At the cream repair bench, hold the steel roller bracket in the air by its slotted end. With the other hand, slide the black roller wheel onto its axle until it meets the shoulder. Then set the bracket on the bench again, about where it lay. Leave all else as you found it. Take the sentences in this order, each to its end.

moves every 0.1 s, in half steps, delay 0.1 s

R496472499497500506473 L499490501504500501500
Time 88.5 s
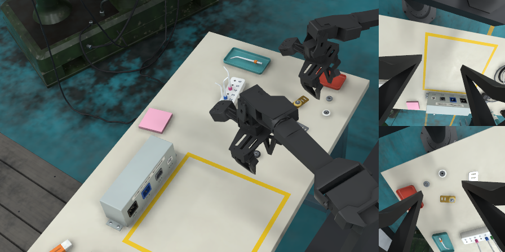C549 R548819537502600501441502419066 L502795463501600498440499420066

R493470493500500511500
R487466485506502520500
R480468472514504534500
R476474459522504544500
R470482448529502551500
R464498448532502553500
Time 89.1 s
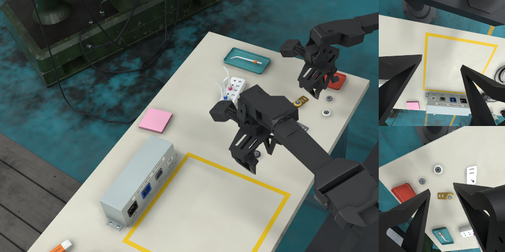C549 R545822534489599511438502421039 L502795463501600498440499420066

R457504449532502553500
R453506451533504555500
R454512455530504552500
R459508457529504551500
R464498462522502544500
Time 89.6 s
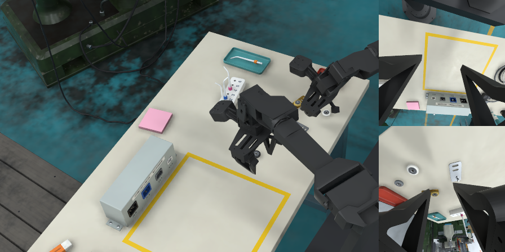C549 R537827525460585534436500423039 L502795463501600498440499420066

R473494471517502534500
R480486480510502524500
hold
R491474494500500511500
hold
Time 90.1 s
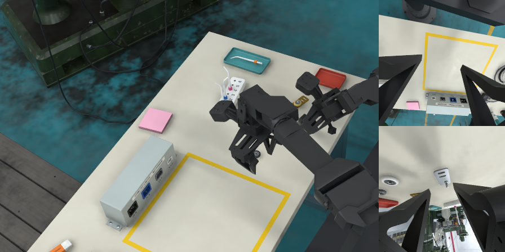C549 R534831521448573544435499424039 L502795463501600498440499420066

hold
R497470494
hold
hold
R496472490496498510500
R496478487
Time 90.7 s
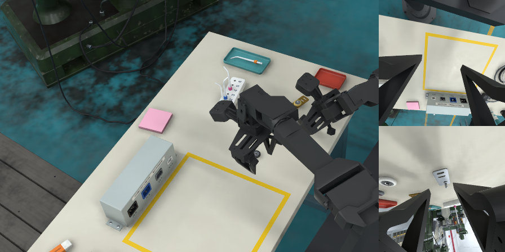C549 R533832521447573544435498424039 L502795463501600498440499420066

R496494487497496509500
R497504489497496506500
R497506492499498504500
R497500492
hold
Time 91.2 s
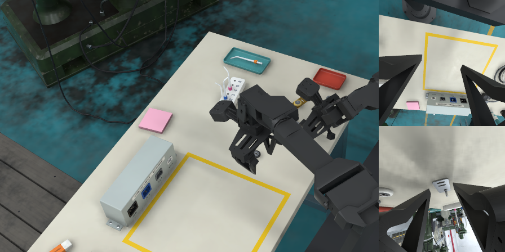C549 R533837521446572543436498423039 L502795463501600498440499420066

hold
R497490492
R499494490497500503461
hold
hold
hold
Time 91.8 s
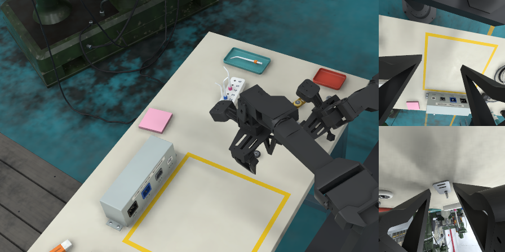C549 R533837521446572543436498423038 L502795463501600498440499420066

hold
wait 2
R500494494
R500490494
R500474497
R499452499
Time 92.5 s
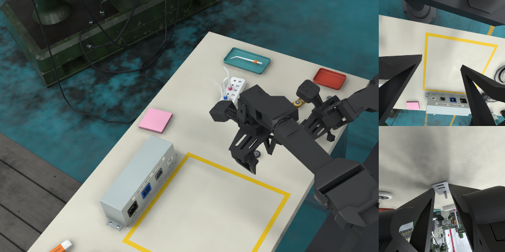C549 R533837520445572543436498423024 L502795463501600498440499420066

R496430501499494504500
R490408501496486507500 L499492504
R486390500494474509500 L499500521500500497500
R480376500494464509500 L498512542497500492473
R477386500497460509500 L496528569491498486500
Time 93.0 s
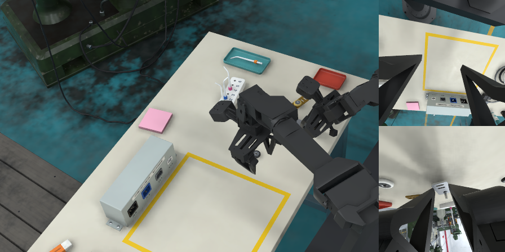C549 R533830520442573537446500416024 L502796465503600497441499420054

R473402499497458509500 L495542588489500480500
R472420495497460509500 L495554596486500477500
R472432492496464507500 L497558598486500475500
R473444493496472507500 L497560595486498475500
R476450496496480507500 L498560593486498475500
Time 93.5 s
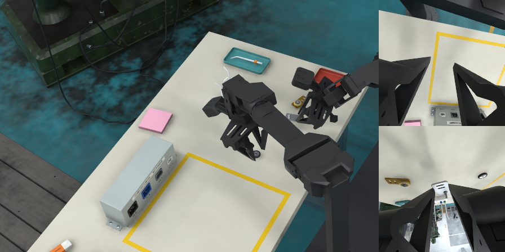C549 R529824518435573522470502404024 L501808481519597485441499419039

R482452499494488509500 L498562591486500475500
L496562586486500475500
L498562582486500475500
L498562579486500475500
L501556574486500477500
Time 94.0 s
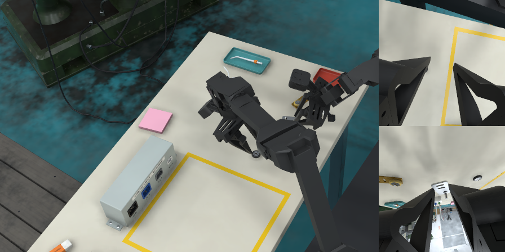C549 R527825518434573518475501403024 L500824497536589473441499419039

L501550565487500479500
L502536552491500483500
L502522538496500487500
L500506525499500493500
hold
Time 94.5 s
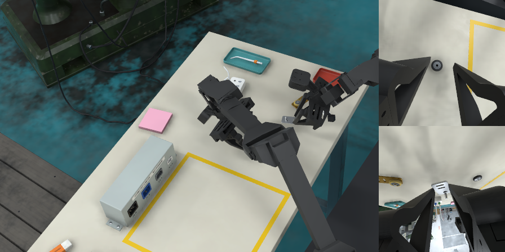C549 R527825518434573518475501403024 L500834505547581466442499419039

L500488511
hold
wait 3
L504496507506500503500
L509508506506502506500
L511524503504502504500
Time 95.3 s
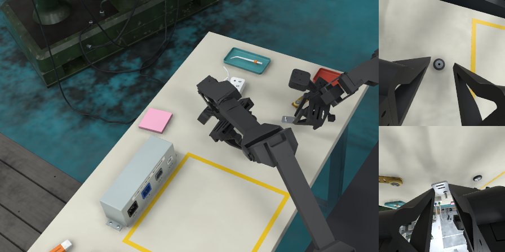C549 R527825518434573518475501403024 L500836506547581466442499419039

L511530500501504501500
L506524500
L503518500
hold
L500498503
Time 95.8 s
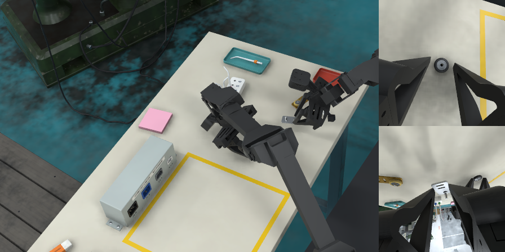C549 R527825518434573518475501403024 L501842505546581465441499419039

hold
hold
L500496503501500501461
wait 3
L497476503503500503500
L499444510
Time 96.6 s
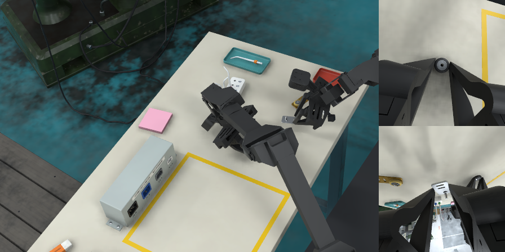C549 R527825518434573518475501403024 L502842506547581465441499419024

L506412520504490501500
L517386537506472500500
L534380551507458499500
L549384562510452496500
L560398567510450496500
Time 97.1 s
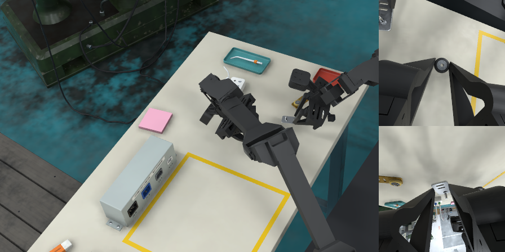C549 R527825518434573518475501403024 L506830511554579472458497409024

L567412574510450493500
L568428570508452494500
L563442559508454494500
L551452542507460496500
R493446501 L538460527507470496500
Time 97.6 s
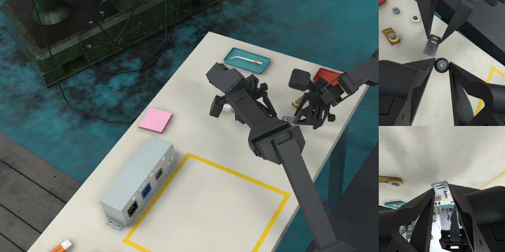C549 R527825518434573518475501403024 L518823522564576491491496400024

L524464515507480499500
hold
hold
hold
hold
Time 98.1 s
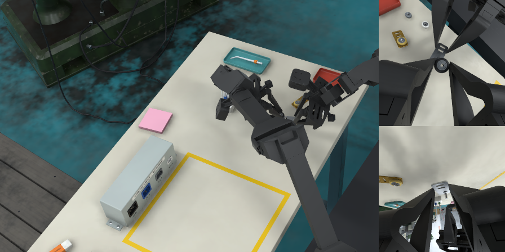C549 R527825518434573518475501403024 L520823523566575496500496400024

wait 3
L514458508510500501500
L521456510
L528452511511500500500
L528450511
L523454508511500500500
L513460507
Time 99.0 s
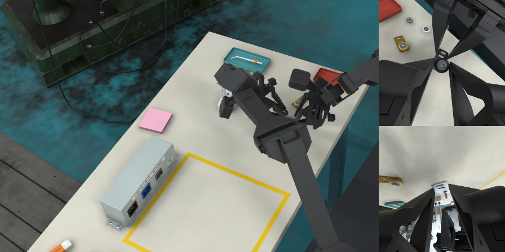C549 R527825518434573518475501403024 L523822524566575498500497400024

L507482504506500500500
L504500504503502500500
L504506504
L506510503501502499500
hold
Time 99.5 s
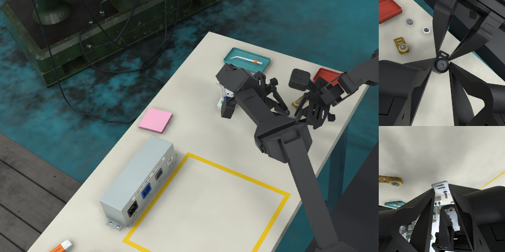C549 R527825518434573518475501403024 L524824524567575498500497400024

hold
L506492503
hold
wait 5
L503490503
L503492503
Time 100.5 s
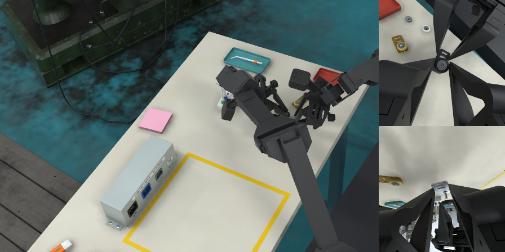C549 R527825518434573518475501403024 L524825524567574497500497400024

L501494504
L501494504
L500494503
L500494503
L499494501
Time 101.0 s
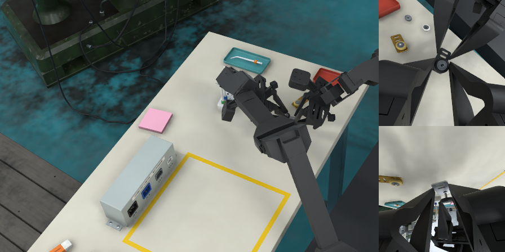C549 R527825518434573518475501403024 L524826524567574497499497400024

L497496500
hold
hold
hold
hold
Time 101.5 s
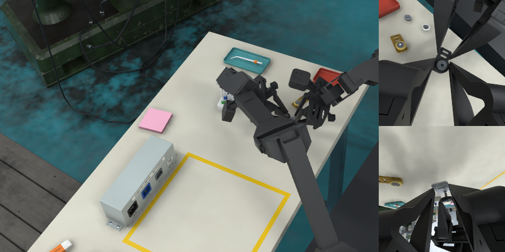C549 R527825518434573518475501403024 L524826524567574497499497400024

hold
hold
hold
L499490501
L500490503
L501492501
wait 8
L500492503503500500509
L501496504
